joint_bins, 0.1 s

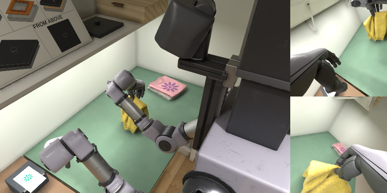R joints 38 -10 89 -55 -110 57, 546 -319 220, 1 -10 -100, 18 -98 10, 0, tips 15 42 123, 21 57 126, 5 57 125, -11 50 122, -29 51 109. L joints 31 -13 117 12 -107 -25, 550 136 233, 14 -10 -99, -80 57 -17, 56, tips 15 -11 124, 24 -82 126, 5 -83 125, -14 -83 122, -36 -83 110. Torso joints 494. Base. Camera 25 454 938, 40 -68 -61, -86 -51 1

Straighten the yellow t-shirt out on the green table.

128 127 131 127 132 123 0 128 128 128 128 128 128 128 128 128 128 128 128 128 128 128 128 128 128 128 128 128 150 128 128 128 128 128 128 128 128 128 128 128 128 128 128 128 128 128 128 128
